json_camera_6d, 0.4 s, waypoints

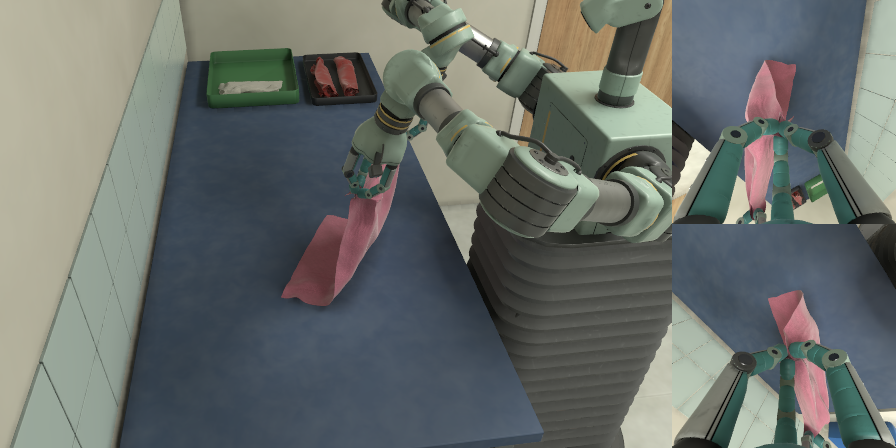R 122 -190 1232, -34 65 68, 35 75 -55, 3, tips 0 -3 146, 10 9 146, -8 10 143. L 37 -67 1070, -34 65 67, -88 2 -47, 2, tips 0 0 146, 9 -9 147, -9 -10 145. Base. Camera 874, 0 -80 -61
{"right": {"position": [0.122, -0.190, 1.232], "rotation": [0.872, -0.051, 0.486, 0.352, 0.755, -0.553], "gripper": 0.003, "thumb": [0.000, -0.003, 0.146], "index": [0.010, 0.009, 0.146], "middle": [-0.008, 0.010, 0.143]}, "left": {"position": [0.037, -0.067, 1.070], "rotation": [0.317, 0.756, -0.572, -0.884, 0.018, -0.466], "gripper": 0.002, "thumb": [0.000, 0.000, 0.146], "index": [0.009, -0.009, 0.147], "middle": [-0.009, -0.010, 0.145]}, "base": [0.000, 0.000, 0.000]}

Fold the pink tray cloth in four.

{"right": {"position": [0.143, -0.169, 1.237], "rotation": [0.882, -0.070, 0.467, 0.361, 0.736, -0.572], "gripper": 0.007, "thumb": [0.000, 0.016, 0.134], "index": [-0.013, -0.007, 0.129], "middle": [0.003, -0.002, 0.133]}, "left": {"position": [0.059, -0.045, 1.075], "rotation": [0.327, 0.740, -0.588, -0.893, 0.039, -0.448], "gripper": 0.014, "thumb": [0.000, -0.019, 0.134], "index": [-0.015, 0.008, 0.129], "middle": [0.009, 0.005, 0.131]}, "base": [0.000, 0.001, 0.000]}
